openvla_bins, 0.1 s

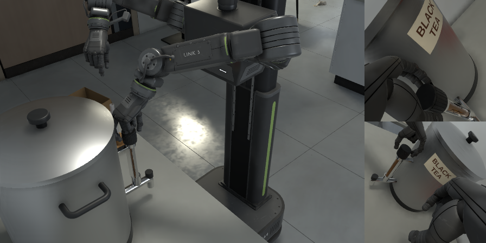R -235 -158 1135, 4 81 59, -12 59 -80, 22, tips 13 15 105, 13 63 105, 5 37 62, -8 34 56, -18 33 50. L -141 28 997, 6 80 59, 84 -37 41, 46, tips 12 -11 104, 20 -69 106, 5 -70 105, -8 -34 52, -18 -33 47. Base. Camera 875, -4 -81 -59

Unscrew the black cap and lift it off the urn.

128 128 128 128 128 128 69 128 128 128 128 128 128 128 128 128 128 128 128 128 128 128 128 128 128 130 163 153 148 128 128 128 128 128 128 128 128 128 128 128 129 128 128 129 128 128 128
